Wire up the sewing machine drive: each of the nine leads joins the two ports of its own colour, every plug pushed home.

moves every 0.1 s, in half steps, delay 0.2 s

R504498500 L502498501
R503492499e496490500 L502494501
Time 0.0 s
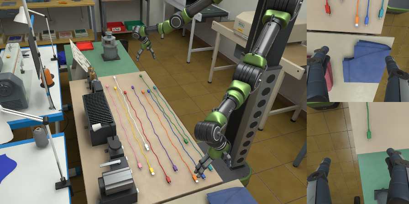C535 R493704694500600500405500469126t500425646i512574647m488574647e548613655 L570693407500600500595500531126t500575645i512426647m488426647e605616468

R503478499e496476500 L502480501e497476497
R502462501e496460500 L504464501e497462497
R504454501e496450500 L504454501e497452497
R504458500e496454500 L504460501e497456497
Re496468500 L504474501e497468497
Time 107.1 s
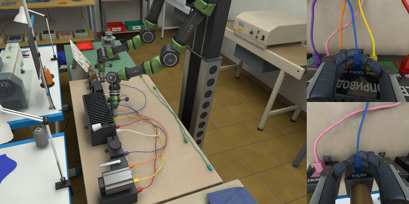C535 R410728639500599488542489410007t500487645i512509646m488513647e495634637 L449724532492599512520513403008t500512644i512488646m488486647e527628541

R463498484 L462498488
R474498488 L473498492
R489500496 L486498497
R500500500 L499498502
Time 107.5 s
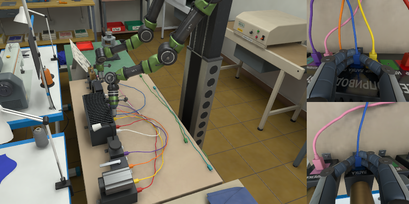C535 R408727639501599488542489410007t500487644i512510646m488513647e491632637 L447724531493599512519513403008t500511643i512487646m488486647e522626540

R510500502 L509498505
R510498502 L509498505
hold
R506498500
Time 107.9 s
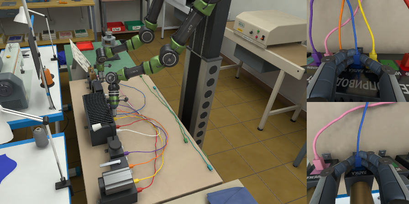C535 R409727639499599488542489410007t500487644i512509646m488513647e494634637 L448724532491599512520513403008t500511643i512487646m488486647e526628540

L506498502
hold
hold
R503498497 L504498501t500483492
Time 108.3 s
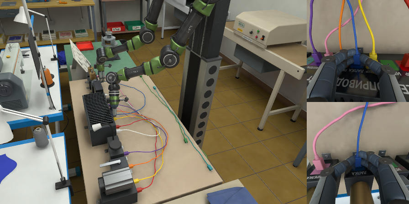C535 R409727639499599488542489410007t500487645i512509646m488513647e496634637 L448724532491599511520513403008t500511644i512488646m488486647e528629540

R502496494t500514494i500491495m500487494 L501496503t500488495i500511496m500514494
R502492494t500503498i500501498m500497497 L501494503t500499500i500501499m500504498
R503488497t500495501i500508500m500505499 L502488501t500507501i500495500m500496499
R507478498t500494501i500509501m500506499 L507478503t500508501i500493500m500495499
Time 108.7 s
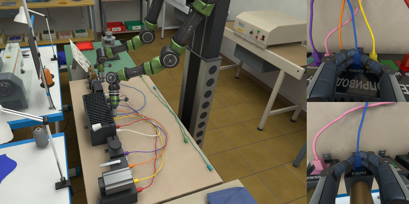C535 R409727639499599488542489410008t500486645i512510646m488513647e496634637 L448724532491599511520513403008t500512644i512488646m488486647e528629541

R516468504500502500500t500495501i500508502m500506500 L516468502500498500500t500507501i500493501m500495499
R537460516500512500500i500504501m500503500 L542464496500490500500t500504501i500497501m500497500
R559460530500524500500t500496500i500505500m500504500 L569464487500478500500t500504500i500496500m500496500
R585470547503542499500t500497500 L600476473498464499500
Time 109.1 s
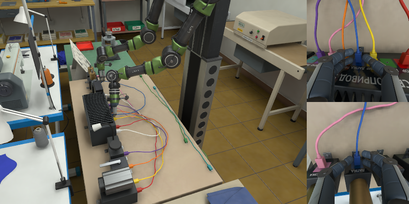C535 R410724639499599488542489410021t500480646i512518647m488519646e498635637 L449720532491599511520513403022t500520645i512481647m488481646e530630541

R604484560503558499500 L623490461497452497500
R614496568504570500500i500501500 L639502453497444497500
R618502572505574498500 L643508449498438495500
R618506572505574498500 L645512447498438495500
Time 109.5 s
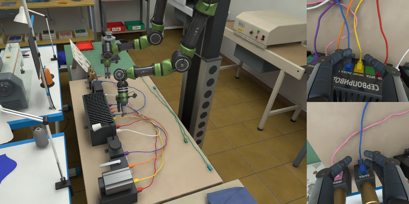C535 R423720646496599489520490403027t500477646i512522646m488522646e509637639 L464717528490599509538512408028t500523645i512478646m488478646e543634540

R618506572505574498500 L644512447496438494500
R618506572505574498500 L645512447495438496500
R620506572505576498500 L645512447495438496500
R620506572505576498500 L647512448495438496500
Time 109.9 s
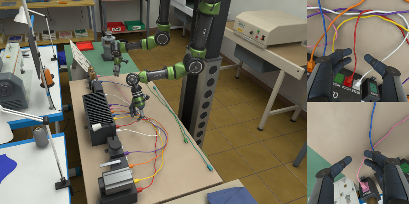C535 R441721658493600493480492402028t500477646i512522646m488522646e522637640 L486719520490599504567510426028t500523645i512478646m488478646e560637539

R620506572505576498500 L645512447495438496500
R618504572505574498500 L645512447496438494500
R618506572505574498500 L643512449496436494500
R618506572505574498500 L645512449495436496500
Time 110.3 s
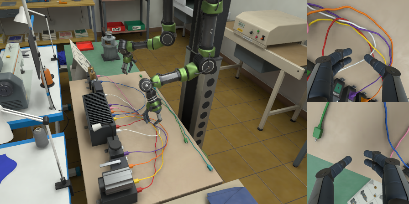C535 R459722670492600498443494418028t500477646i512522646m488522646e531637637 L508721511491600498588507452028t500523645i512478646m488478646e575637542

R617506569505574498500 L642510450495438496500
R608506566505570498500 L633510453495442496500
R597504560505562498500 L620510459497448497500
R574504547504548500500 L593508468497460497500
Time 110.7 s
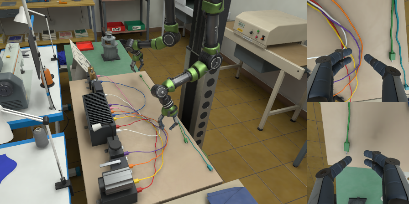C535 R477723681493600503415496447028t500477646i512522646m488522646e536636631 L531723503494600494599505484028t500523645i512478646m488478646e585635549

R554502533503534499500 L566506478497472497500
R532502518503520499500 L535502485
hold
L508500496
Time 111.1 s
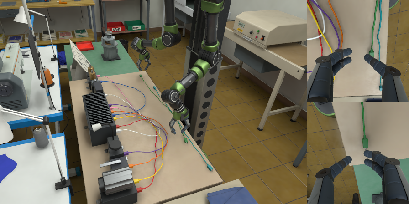C535 R489723688494600506404497471028t500477646i512522646m488522646e535635627 L545724498497600492600503506028t500523645i512478646m488478646e585634557

hold
hold
hold
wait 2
B500501505
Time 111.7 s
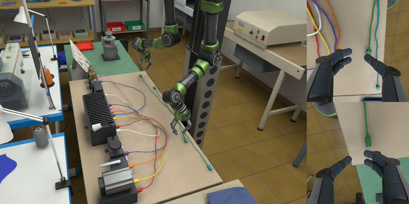C535 R490724689495600507404497473028t500477646i512522646m488522646e535635626 L546724497498600491600503508028t500523645i512478646m488478646e585634558

B501505518
B502509531
B502510534
B501507522
hold
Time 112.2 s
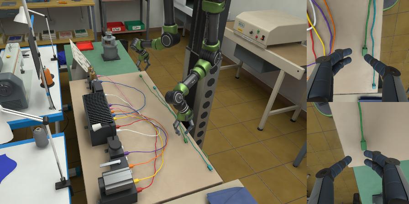C535 R486724684495600507405497469028t500477646i512522646m488522646e534635623 L551724495499600491599502512028t500523645i512478646m488478646e587634557

hold
L499496508
hold
hold
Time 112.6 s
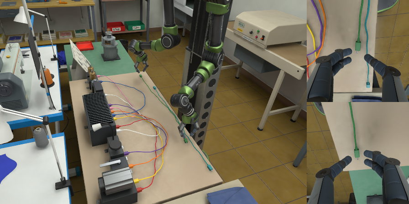C535 R484723678495600507406498465028t500477646i512522646m488522646e534635620 L556724492499600492599503516028t500523645i512478646m488478646e589634556

hold
hold
hold
hold
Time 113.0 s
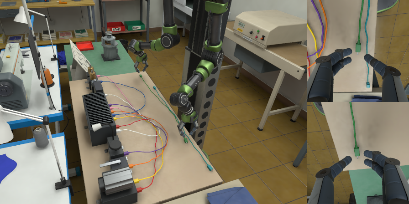C535 R483724679495600507406497465028t500477646i512522646m488522646e534635621 L556724493499600491599502516028t500523645i512478646m488478646e589634557

hold
hold
R502504501 L499502504
R502508501 L498508506
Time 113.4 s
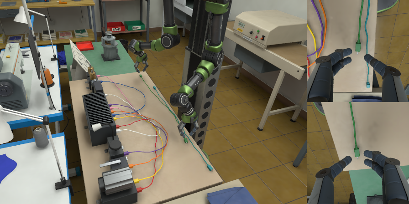C535 R484724679495600507406497465028t500477646i512522646m488522646e534635620 L556724493499600491599503516028t500523645i512478646m488478646e589634556

R502516501500498500500 L498516510500498500500
R501524503 L498524512
R501534503 L498532512500498500500
R501540503 L498540510
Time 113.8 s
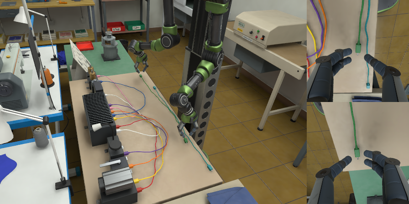C535 R484725679495600507406497465028t500477646i512522646m488522646e533635621 L556725494499600491599502516028t500523645i512478646m488478646e589634556

R501546503 L498544506
R502546501t500505500i500496500m500496500 L499544504t500497500i500504500m500504500
R502536501i500495500 L499536502t500496500
R502526501t500506500i500495500m500496500 L502526501t500496500i500504500m500504500
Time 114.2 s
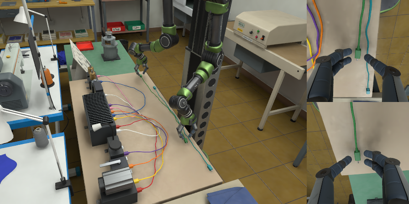C535 R484731679495600507407497464028t500477646i512522646m488522646e531636622 L556731495499600491598502517028t500523645i512478646m488478646e589634554

Rt500506500i500495500m500495500 L500516500t500496500i500505500m500504500
R502508501t500506500i500495500 L500508500t500496500m500504500
Rt500505500i500495500m500495500 Lt500496500i500505500m500504500
R501504498t500501500i500495500m500501500 L502504501t500496500i500504500m500504500
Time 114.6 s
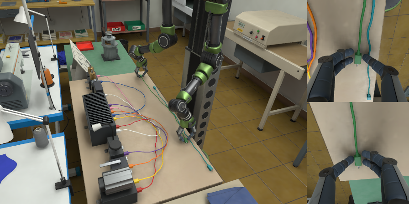C535 R484735679495600507407498464016t500483646i512517647m488517646e529636624 L555736495499600491598502517019t500519645i512483646m488483646e587635553

Rt500502499i500499499m500499499 Lt500496500i500504500m500505500
Rt500506498i500497499m500496499 Lt500501500i500504500m500499500
Rt500510496i500495498m500492498 Li500504500m500499500
Rt500511495i500493497m500491497 Li500505500
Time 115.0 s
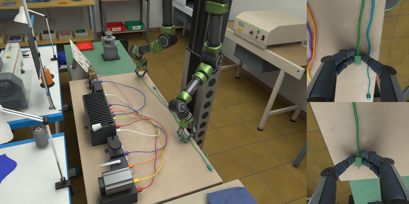C535 R484735680495600507407498464012t500485646i512513647m488516647e529636624 L556736495499600491598502517012t500516645i512487646m488486647e587635552

R501500498t500510496i500493497 L500500500
R501494498t500510496 L502494501i500505500
R503484499 L502484501i500505500
R503472499 L502474501t500498499i500502499m500503499
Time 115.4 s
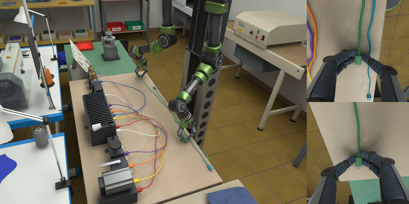C535 R484736679495600507407498464009t500488645i512513646m488515646e529636624 L555736495499600491598503517013t500517645i512490647m488485647e587635552

R502464501 L502466501t500493498i500503498m500506498
R500464500 L502464501m500505498
R500472500 L502472501t500495499m500503499
R500484500 Lt500495498i500505498m500505499
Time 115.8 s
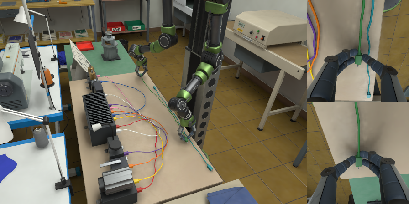C535 R484732679495600507407498464009t500488645i512513646m488515646e531636622 L555733495499600491598502517011t500517645i512491647m488487646e588635554

Lt500493497i500506497m500506498
hold
Li500507498
Li500507498
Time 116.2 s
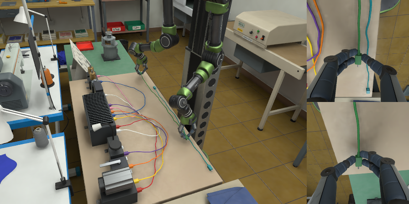C535 R484729679495600507407497464009t500488645i512513646m488515646e532636622 L555729495499600491598502517010t500516645i512491647m488487646e589634555

Lt500493498
Li500507497m500506498
hold
R499502502 Lm500507498
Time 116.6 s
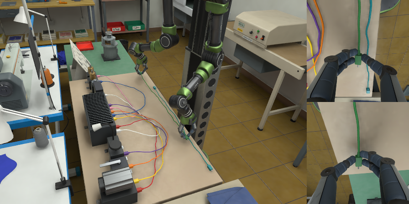C535 R484729679495600507407498464009t500488645i512513646m488515646e532636622 L555729495499600491598502517009t500516645i512491647m488487646e589634555

Lt500492497i500507497
Lt500491497
Li500508497m500507497
R502498501
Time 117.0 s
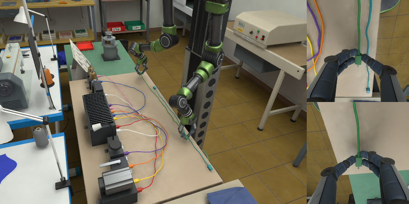C535 R484729679495600507407498464009t500488645i512513646m488515646e532636622 L555729495499600491598502517009t500516645i512492647m488487647e589634555

Lm500508497
Li500508496
R497498497500496500500t500515493i500489496m500487495 L495498502500502500500t500485494i500513494m500512495
R491496490498490499500t500519491i500485494m500484494 L485494505502506501500t500481491i500516492m500516493
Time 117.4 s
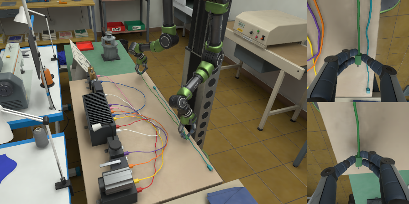C535 R484729679495600507407497464009t500488645i512513646m488515646e532636622 L555729495499600491598502517009t500516645i512492647m488488646e589634555

R477490476497480501500t500519490m500484493 L464486510501518503500t500480491i500516492
R461484460496466500500 L436478517503530503500
R442478442496450500500 L408468523503544503500
R427472428495438502500 L384460530503554503500
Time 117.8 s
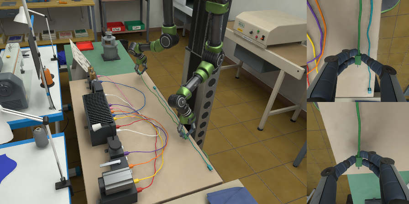C535 R482729678495600506408497460008t500489644i512512646m488515646e532636622 L553728496499600492599503514008t500514644i512492647m488488646e590634554

R417470418493430502500 L370456535505562504500
R413470412493426502500 L362458538506566507500
R412474410493424502500 L359464540506568507500
R412480410493424502500 L359472540506568507500
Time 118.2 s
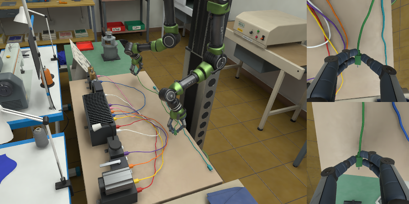C535 R472725668493600502424496435007t500489644i512513646m488515647e536635625 L537723500495600494599504488008t500514644i512492647m488488646e591635547

R411486412491424501500 L359482540505568504500
R411492412491424501500 L359490540505568504500
R409496411491424501500 L359494540505568504500
R410498409490424503500 L358496539506568507500
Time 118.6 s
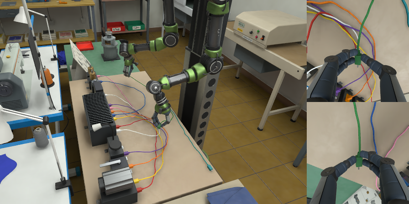C535 R458721654494600496456493411007t500489644i512513646m488515647e535636630 L515718506491600499588507453008t500514644i512492647m488488646e583637540

R410500409490424503500 L358498539506568507500
R412500410492424504500 L358500537506568507500
R414504415493428502500 L366504538504564506500
R422512422493434502500 L376512535504560506500
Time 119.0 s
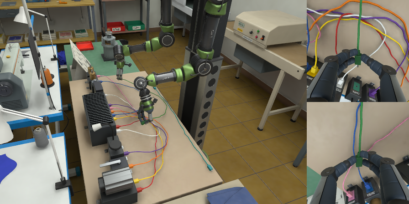C535 R444721640496599489495489401007t500489644i512513646m488515647e527637633 L492718512490599506565511425008t500514644i512492647m488488646e568637536

R436520436495444502500 L400518529505550504500
R454522453495460502500 L427522520503536503500
R473518471497474501500 L455518511501522503500
R488510485 L478512507
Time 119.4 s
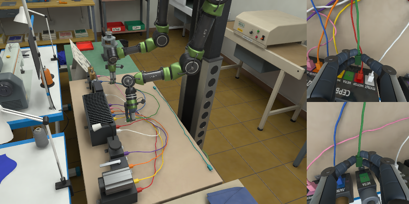C535 R431723627501599485532486406007t500489644i512513646m488515647e517637632 L472720517491599511537514408008t500514644i512492647m488488646e553635535

R498504493
hold
hold
hold
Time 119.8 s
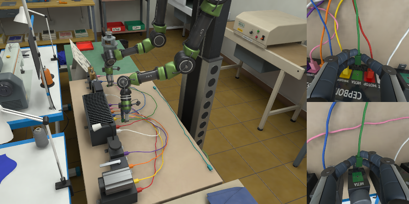C535 R428726623502599485542485410007t500489644i512513646m488515647e514637631 L466722519491599513528515405008t500514644i512492647m488488646e547634535

R496502499 L497500497
R490504498501500503500 L491502497
R477506494503502503500 L476504491501498498500
R465508491504502506500 L466506487501496498500
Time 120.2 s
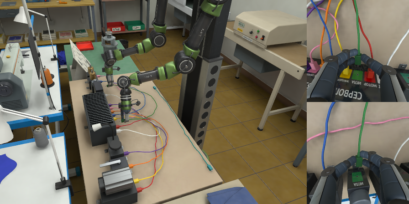C535 R427726623502599485542485411007t500489644i512513646m488515647e513637631 L466722519491599513528515405008t500514644i512492647m488488646e547634535

R461508490 L461506485
R465508491 L466504487501498498500
R473504492501500503500 L474502490
R481502493 L481500493
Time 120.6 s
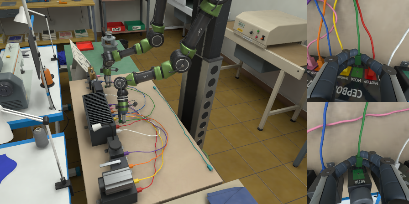C535 R423727622500599486542487410007t500489644i512513646m488515647e509637630 L461723517491599513529515405008t500514644i512492647m488488646e540631534

R488498493 L485498494
R489498494 L487498495
R487496495 L487498495
R481498493 L483498494
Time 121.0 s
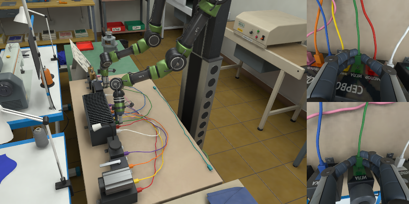C535 R419728621499599487542488410007t500489644i512513646m488515647e505636629 L457724516492599513529515406008t500514644i512492647m488488646e535629533

R474498490 L474498490
R464498487 L464498487
R461498485 L461500485
R455496483 L457498484
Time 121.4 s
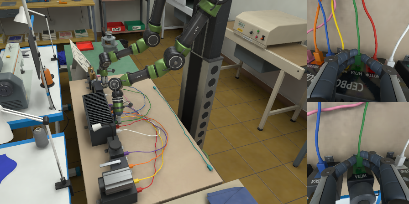C535 R417728620499599487542488410007t500490643i512513646m488516647e502636629 L456724516492599513529515406008t500514644i512492647m488487646e531627532

R453496483 L461498485
hold
R474498490 L474498490
R487498495 L487498495
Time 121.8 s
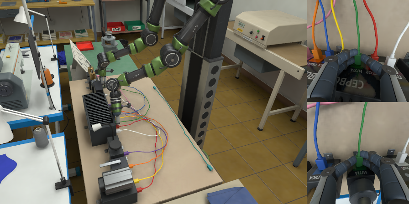C535 R415728620501599487542488410007t500490643i512513646m488516647e497635628 L454724515494599513529515406008t500514644i512492647m488487646e525624532

R500500500 L500498500
R510500502 L509498503
R510498502 L509498503
hold
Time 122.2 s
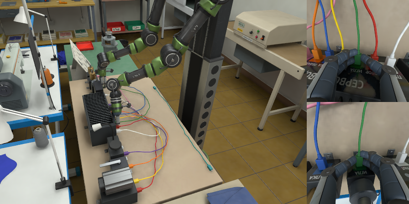C535 R415728620500599487542488410007t500490643i512513646m488516647e498635628 L454724515493599513529515406008t500514644i512491647m488487646e527625532

hold
hold
hold
R503498499t500517492 L502498501t500482491
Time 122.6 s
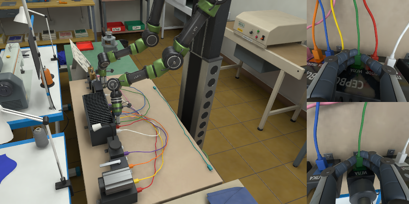C535 R416728620499599487542488410007t500490643i512513646m488516647e501636629 L454724515492599513529515406008t500514644i512492647m488487646e531627532

R501496496t500511495i500490495m500487495 L500496500t500487494i500510495m500511495
R501494496t500499500i500499499m500496498 L500492500t500497499i500499498m500502498
R503488497t500492502i500505500m500502500 L502488501t500505501i500491500m500495500
R506478500t500491502i500506501m500503500 L506478502t500505501i500490500m500494500
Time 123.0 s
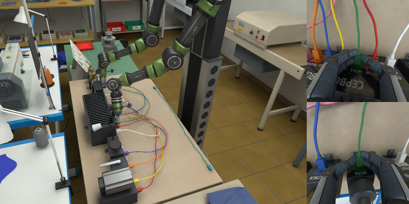C535 R416728620499599487542488410008t500489643i512513646m488516647e502636629 L454724515492599513529515406008t500514644i512492646m488487646e531627532

R514468503500502500500t500492502i500506501 L516468504500498500500t500505501i500489501
R535462509500510500500t500497501i500503501 L541462494500490500500i500495501
R558460511502520501500t500496500i500504500m500504500 L570462479500480500500t500504500i500496500m500496500
R582470514502532501500 L604474455499466497500t500503500
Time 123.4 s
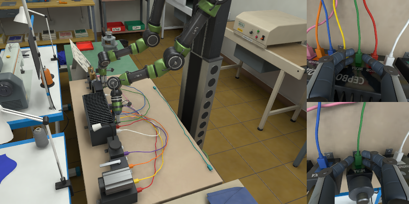C535 R416725620499599487542488410020t500481645i512518647m488518647e503636629 L455721515492599513530515406020t500519645i512482646m488482646e533628533

R601482514503544499500t500498500 L630488437497456497500i500498500
R612494514503552499500m500501500 L646500424497448497500
R616500515504556500500 L651506420497446497500
R616502515504558500500 L652508418495444496500
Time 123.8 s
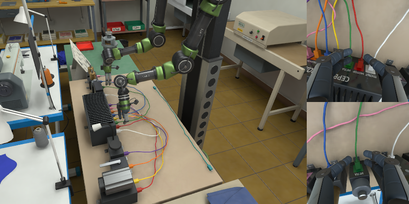C535 R427720622497599488528489405027t500477646i512521647m488522647e514637631 L468716510491599511543514411027t500523645i512479646m488478646e547633533

R615504517504558500500 L652508418495444496500
R615504517503558497500 L652508418496442494500
R617504518503558497500 L654508419496442494500
R618502516503558499500 L654508419496442494500
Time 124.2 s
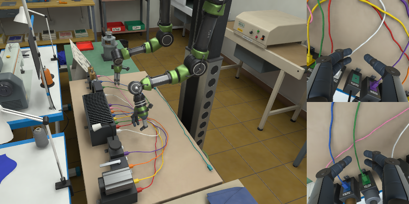C535 R444720624493599491498491400028t500477646i512522647m488522647e527637635 L491718497490599507568512427028t500523645i512478647m488478646e563637533

R618502516503558499500 L652508418495444496500
R618502516504558500500 L652510418495444496500
R615504517505558498500 L652510418495444496500
R615504517503558497500 L652510418493442495500
